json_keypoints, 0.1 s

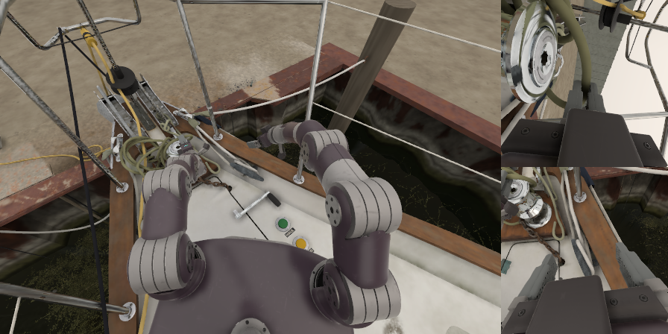R 631 48 363, 44 53 -72, 77 -64 0, 94. L 658 437 279, 80 60 -7, 5 4 100, 12. Camera 15 13 1063, 55 6 -83, 12 -99 0
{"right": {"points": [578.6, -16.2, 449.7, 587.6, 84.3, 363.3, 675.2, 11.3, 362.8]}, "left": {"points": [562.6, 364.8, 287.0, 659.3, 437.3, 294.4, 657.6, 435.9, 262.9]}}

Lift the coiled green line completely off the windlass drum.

{"right": {"points": [578.6, -16.0, 449.6, 587.6, 84.5, 363.2, 675.2, 11.6, 362.7]}, "left": {"points": [571.0, 407.7, 294.5, 670.4, 475.5, 292.2, 668.8, 474.3, 272.3]}}
